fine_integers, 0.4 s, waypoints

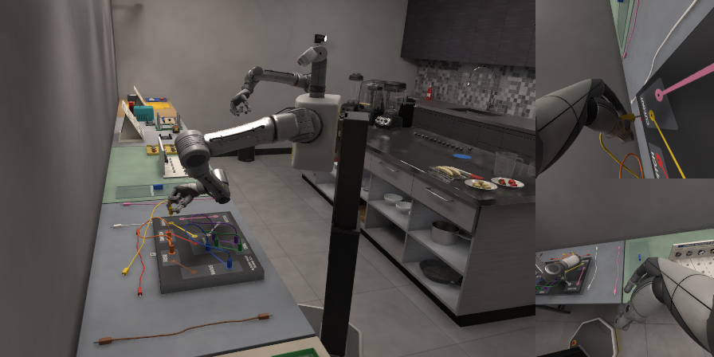R 467 -373 404, -42 54 -73, 91 29 -31, 14, tips 16 29 122, 18 72 124, 7 47 81, -11 44 71. L 597 235 91, 42 69 -59, -87 49 -6, 0, tips 18 -41 122, 19 -64 123, 7 -48 68, -11 -46 60. Base. Camera -84 1652 759, 18 -93 -32, -98 -21 4
46665,-37349,40398,-15227,-18538,-2042,1401,1616,2918,12226,1763,7215,12359,681,4663,8051,-1069,4350,7129,59719,23509,9140,-11693,19299,5212,0,1809,-4091,12198,1889,-6397,12317,665,-4828,6762,-1069,-4638,5988,0,0,0

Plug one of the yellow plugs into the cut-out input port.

46603,-37290,40453,-15230,-18538,-2040,1440,1596,2901,12230,1738,7267,12375,678,4666,8063,-1070,4332,7201,59673,23531,8071,-11730,19339,5209,46,2008,-5784,11398,2211,-4686,11422,665,-4928,6562,-1169,-4738,5788,1,-9,0
